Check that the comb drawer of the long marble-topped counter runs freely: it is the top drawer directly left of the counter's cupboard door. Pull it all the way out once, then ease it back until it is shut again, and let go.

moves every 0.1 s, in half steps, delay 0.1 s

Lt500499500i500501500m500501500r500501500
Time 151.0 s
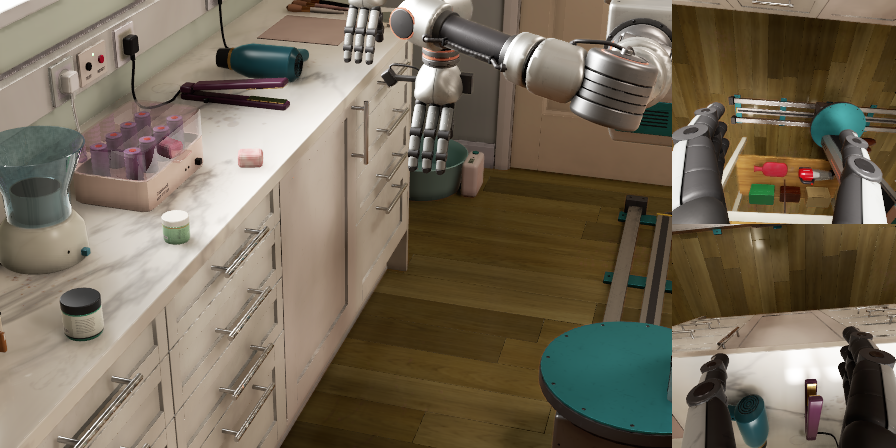C527 R513674806500600500468500405126t500425645i523574647m500574647r477574647e580629854 L539679680500600500532500595126t500576645i523426647m500426647r477426647e594633619

L493506503500498500500t500494500i500506500m500506500r500506500
L483518505502496500500t500488500i500512500m500512500r500512500
L470534508504492501500t500489500i500511500m500511500r500511500
L457548509506486501500t500490500i500511500m500511500r500511500
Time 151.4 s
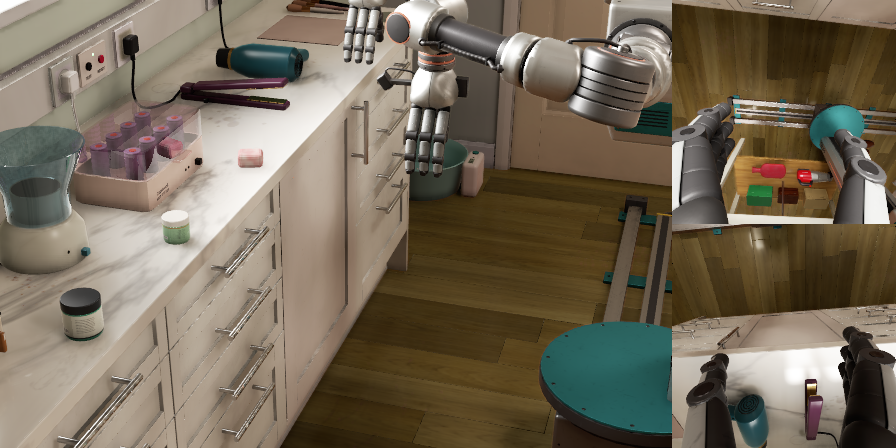C527 R513674806500600500468500405126t500425645i523574647m500574647r477574647e580628854 L536682681500600501529499596115t500567645i523435647m500435647r477435647e593632620

L443558511509482504500t500493500i500511500m500511500r500511500
L434568513513478507500t500494500i500511500m500511500r500511500
L430572514514474511500t500494500i500511500m500511500r500511500
L430570512518472514500t500493500i500511500m500511500r500511500
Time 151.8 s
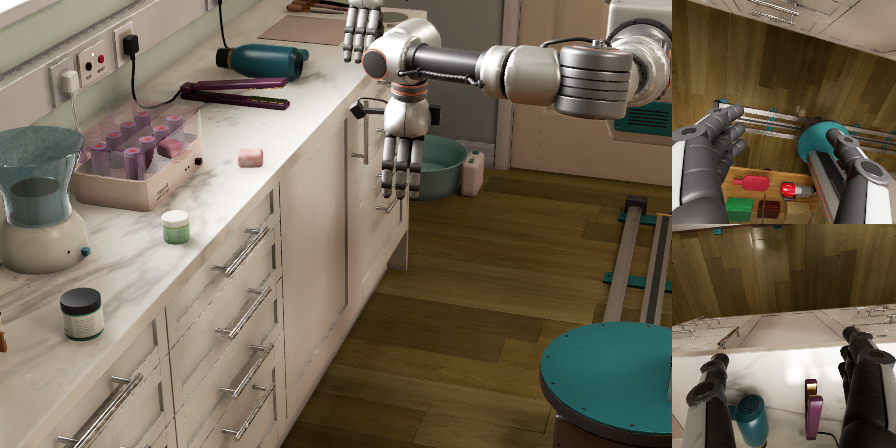C527 R513674806500600500468500405126t500425645i523574647m500574647r477574647e580628854 L523695684497600508515493599093t500559646i523448647m500448647r477448647e587631622

L435564507521472515500t500492499i500511500m500511500r500511500
L444560505521472517500t500491499i500511500m500511500r500511500
L450552504521472519500t500490500i500512500m500512500r500512500
L454544503523472519500t500490500i500510500m500510500r500510500
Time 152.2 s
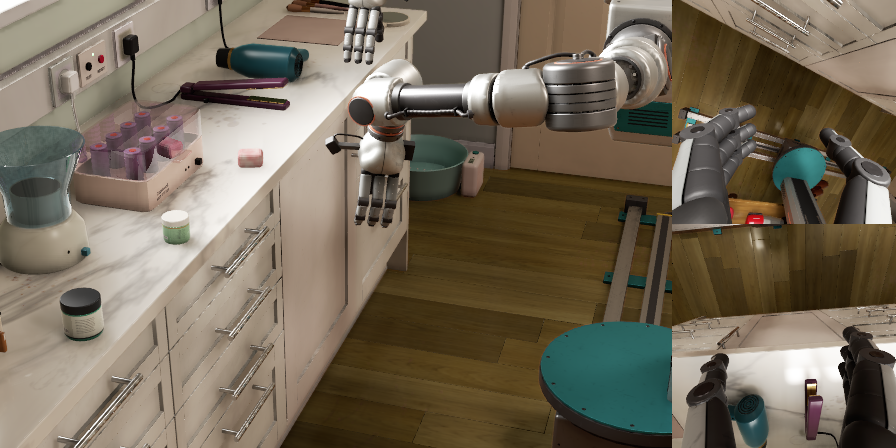C527 R513674806500600500468500405126t500425645i523574647m500574647r477574647e580629854 L510709686484597520496479598072t500550645i523461647m500461647r477461647e583636623

L459538500525474519500t500490500i500505500m500505500r500505500
L464536499525476519500t500490500i500503500m500503500r500503500
L466534497523476519500t500489500
L470530498523476517500t500496499i500504499m500504499r500504499e533614488
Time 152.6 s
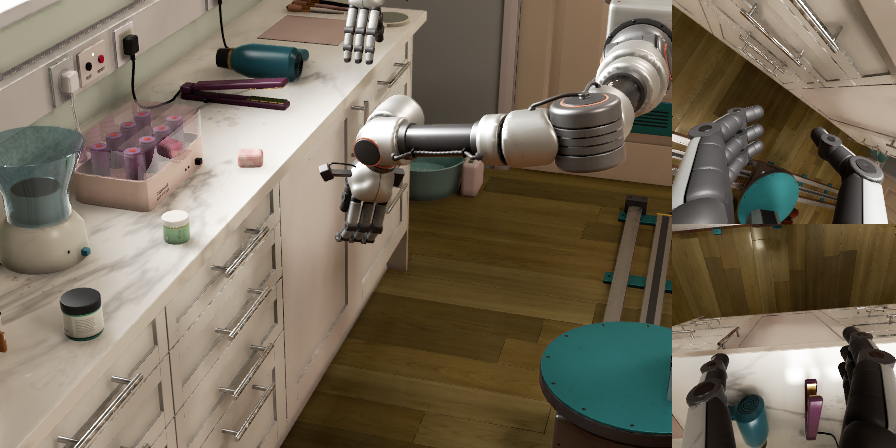C527 R513674806500600500468500405126t500425645i523574647m500574647r477574647e580629854 L501717686467589532482461590053t500539645i523469647m500469647r477469647e586649620

L474526499525476517500t500486497i500509498m500509498r500509498e540622494
L475524495525478519500t500496500i500501500m500501500r500501500e541604500
L479522494523478519500t500490498i500503499m500503499r500503499
L481518494525478517500t500501501i500496501m500496501r500496501
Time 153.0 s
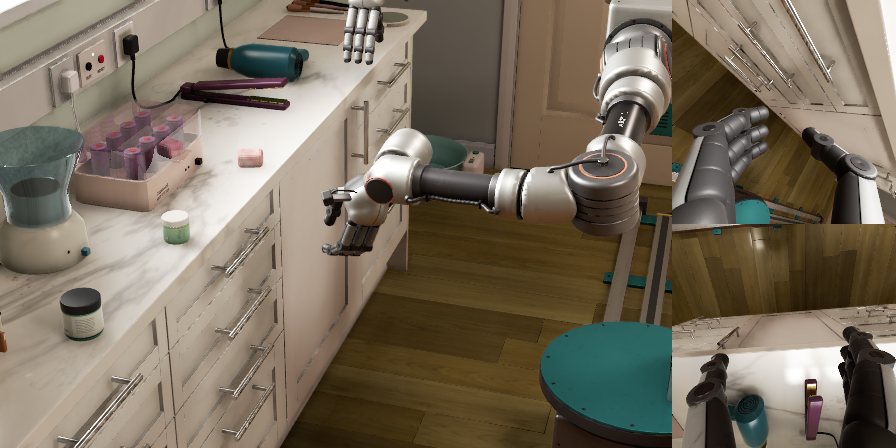C527 R513674806500600500468500405126t500425645i523574647m500574647r477574647e580629854 L495722685450577540474443578039t500530644i523473646m500473646r477473646e594672618

L483516492525478517500
L483516492525478517500
L485514493525478517500
L487512493525478517500
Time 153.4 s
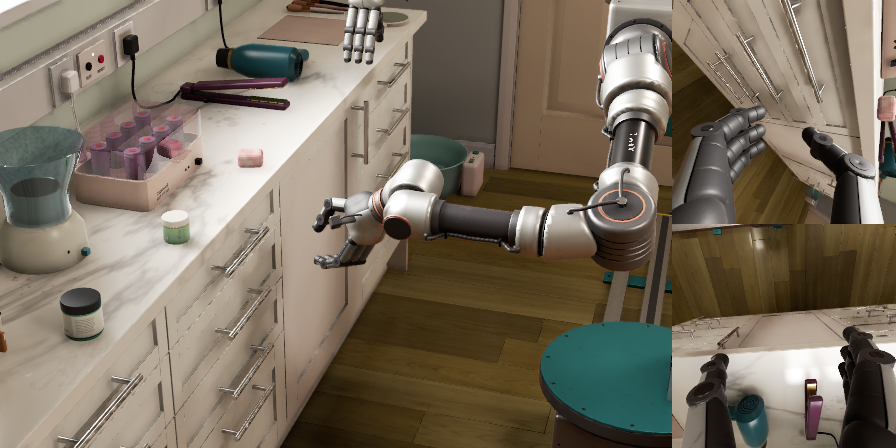C527 R513674806500600500468500405126t500425645i523574647m500574647r477574647e580628854 L491725684436563543471428563042t500530645i523471647m500471647r477471647e602688620

L489512492527480518500t500501500
L489510492527480518500
L489508492527478518500
L491506492527480518500
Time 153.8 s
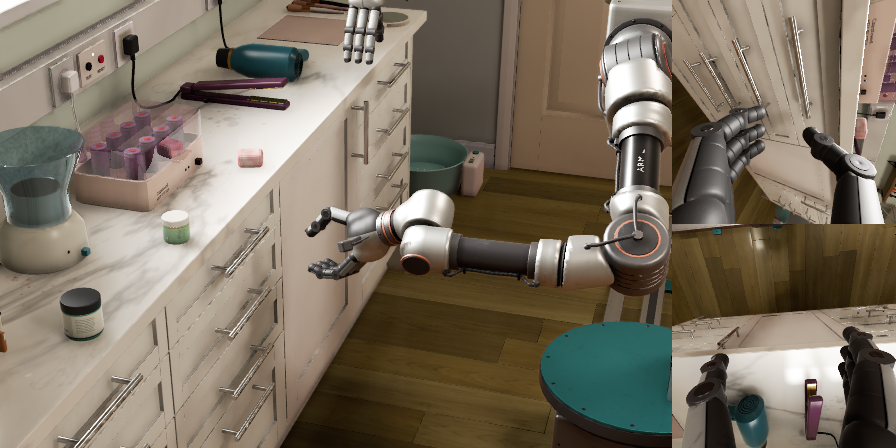C527 R513674806500600500468500405126t500425645i523574647m500574647r477574647e580629854 L488727682421543542473412540043t500531645i523470647m500470647r477470647e611702626

L493506492527480518500
L494506491527480516500
L494506491525482515500
L495504493521484515500
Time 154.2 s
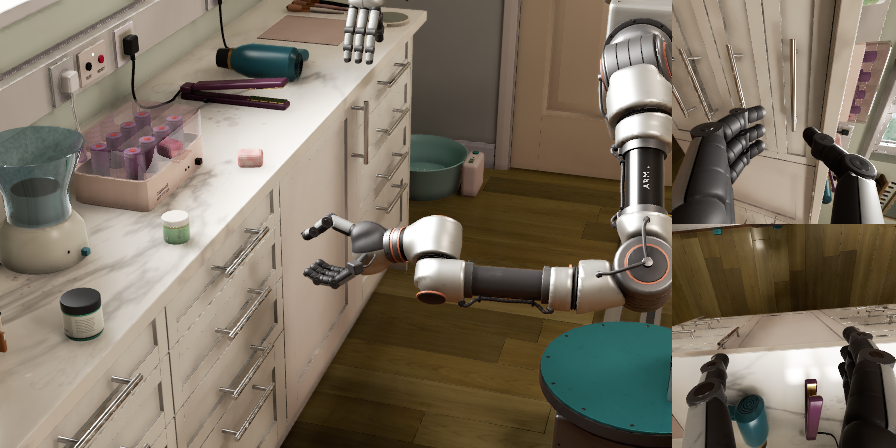C527 R513674806500600500468500405126t500425645i523574647m500574647r477574647e580628854 L486728680410525537480403517044t500531645i523470647m500470647r477470647e618716635

L497502495516488510500
L499500496511492506500
L498500498507494506500
hold
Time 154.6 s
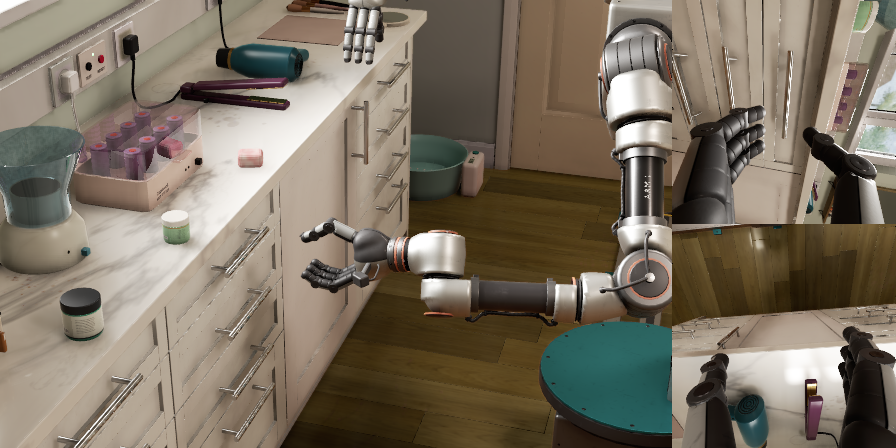C527 R513674806500600500468500405126t500425645i523574647m500574647r477574647e580628854 L486728678406515532486401505044t500531645i523470647m500470647r477470647e621726645

hold
L498500502i500501500m500501500r500501500
L478502508t500495500i500505500m500505500r500505500
L454504515
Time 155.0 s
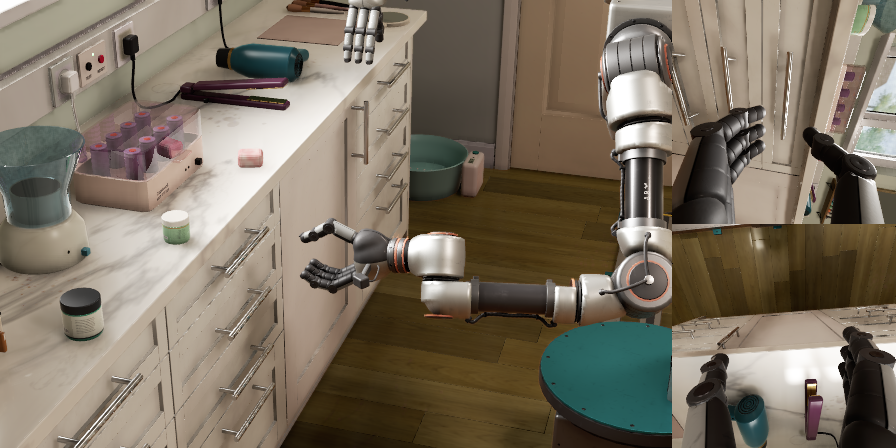C527 R513674806500600500468500405126t500425645i523574647m500574647r477574647e580628854 L485728679406514531487401504043t500531645i523471647m500471647r477471647e622727647

L430506524t500495500i500505500m500505500r500505500
L414510529t500495500i500505500m500505500r500505500
L417510528t500495500i500505500m500505500r500505500
L426510523t500495500i500505500m500505500r500505500
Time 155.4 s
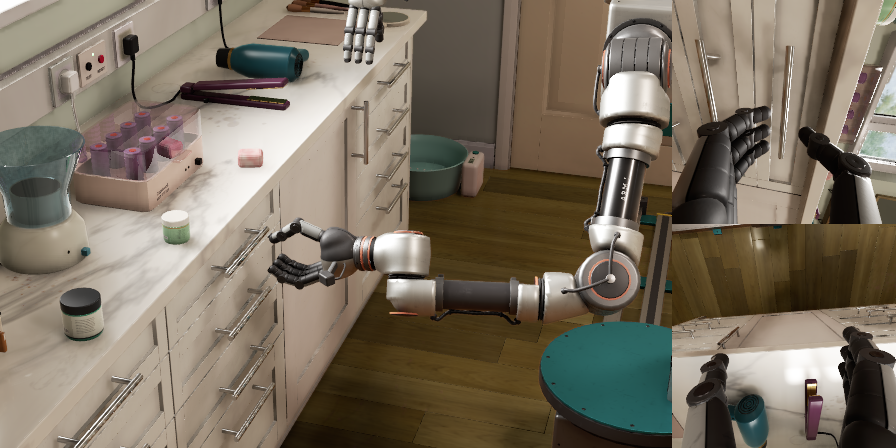C527 R513674806500600500468500405126t500425645i523574647m500574647r477574647e580628854 L469730684406513531487401504031t500525645i523477647m500477647r477477647e607729651

L441508518t500495500i500505500m500505500r500505500
L454506515t500495500i500505500m500505500r500505500
L469504512t500495500i500505500m500505500r500505500
L480504506t500495500i500505500m500505500r500505500
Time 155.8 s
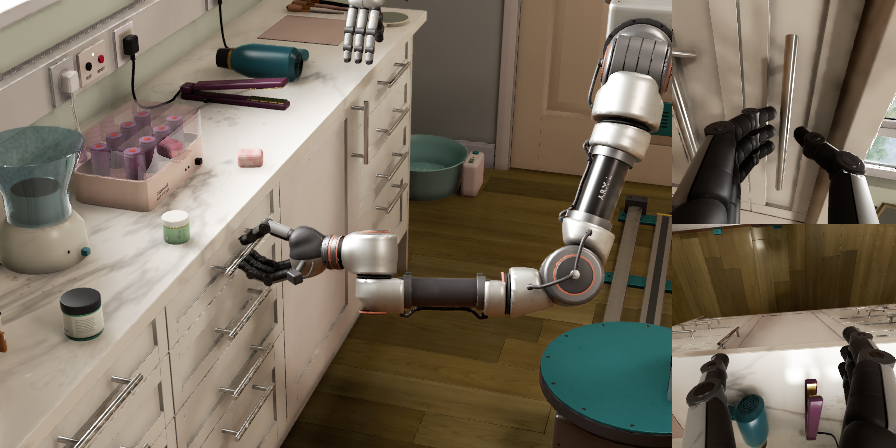C527 R513674806500600500468500405126t500425645i523574647m500574647r477574647e580628854 L457731688406514531487401504020t500520645i523483647m500483647r477483647e595730660

L489502502t500495500i500505500m500505500r500505500
L494500501t500495500i500505500m500505500r500505500
Lt500495500i500506500m500506500r500506500
Lt500495500i500506500m500506500r500506500
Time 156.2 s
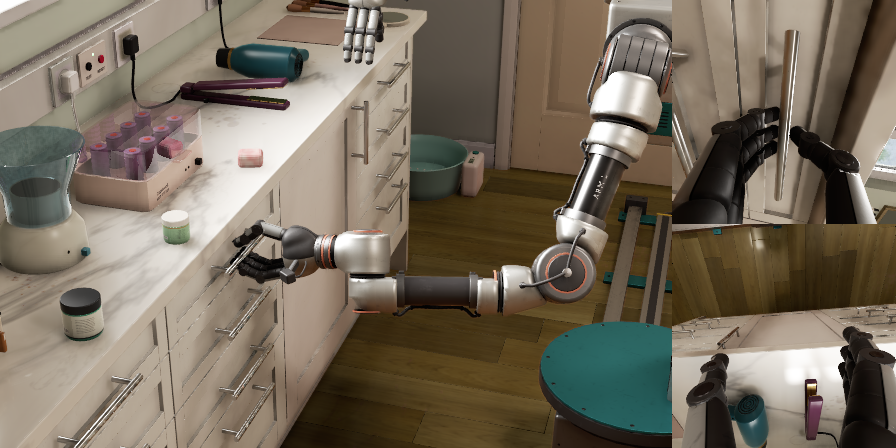C527 R513674806500600500468500405126t500425645i523574647m500574647r477574647e580628854 L454732689406514531487401504008t500515645i523489647m500489647r477489647e592730662

L500500500t500495500i500506500m500506500r500506500
Lt500495500
Lt500495500
Lt500497499i500503499m500503499r500503499
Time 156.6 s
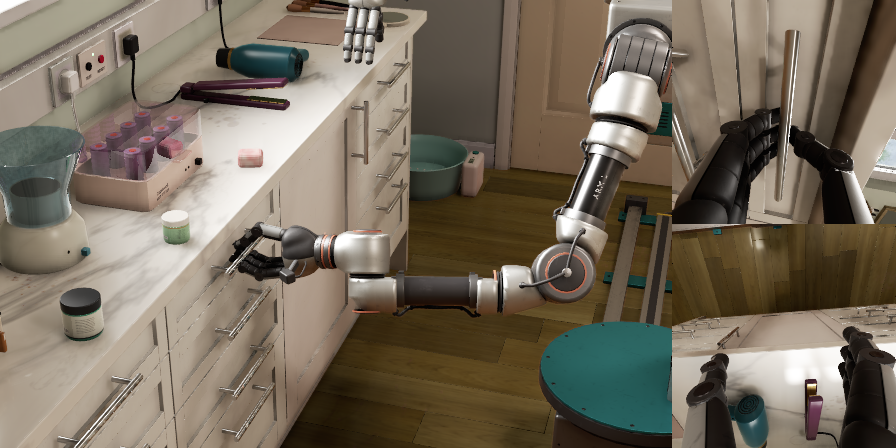C527 R513674806500600500468500405126t500425645i523574647m500574647r477574647e580628854 L454732689406514531487401504000t500510645i523495647m500494647r477495647e591730662

Lt500486493i500508496m500509496r500508496
L504500499t500491496i500505498m500507497r500505498
L511500496t500498499i500501500m500505498r500501500
L518500493t500488494i500505498m500511496r500505498
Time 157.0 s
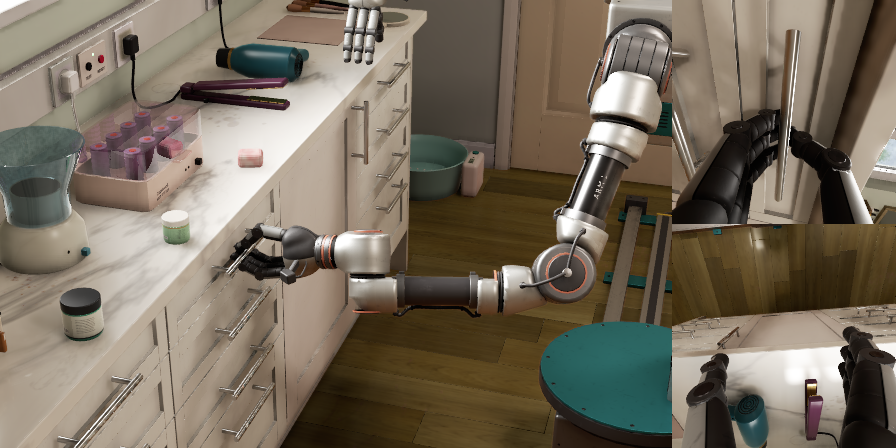C527 R513674806500600500468500405126t500425645i523574647m500574647r477574647e580628854 L455732689406514531487401504000t500507644i523499645m500494647r477499645e592730661

L524500493t500476485i500512494m500517492r500512494
L535498489t500470479i500515491m500521489r500515491
L548498483i500514492r500513492
L561498480t500473481i500512494r500512494
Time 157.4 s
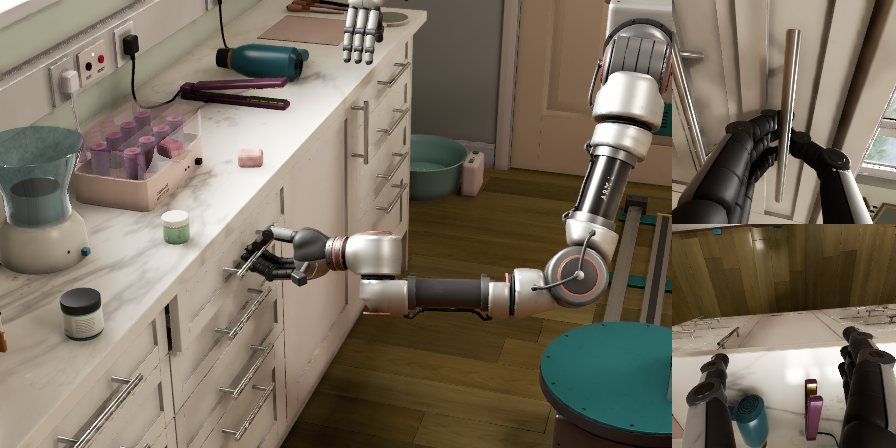C527 R513674806500600500468500405126t500425645i523574647m500574647r477574647e580629854 L461732687406514531487401504000t500505643i523502644m500494648r477503643e596730658

L574498477i500511495r500510495
L588498471
L597498467e599506486
L603498466e606510500
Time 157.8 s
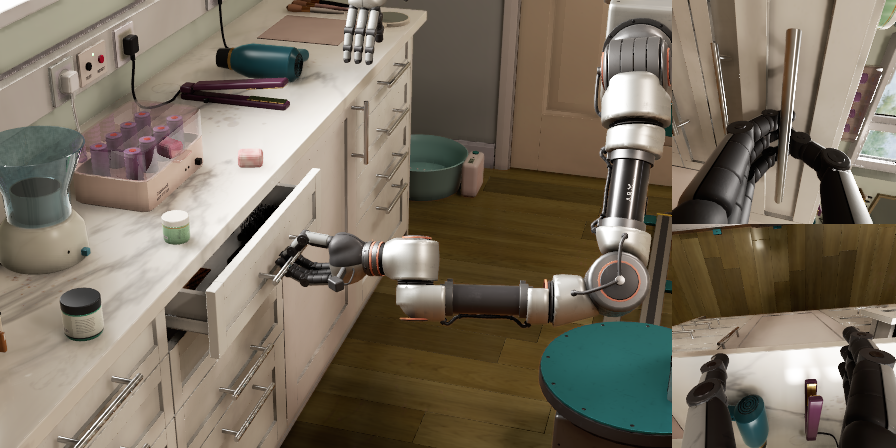C527 R513674806500600500468500405126t500425645i523574647m500574647r477574647e580629854 L477732681406514531487401505000t500504643i523503644m500494648r477503643e611729650

L603500466
L603500466
L603498466
L601500466
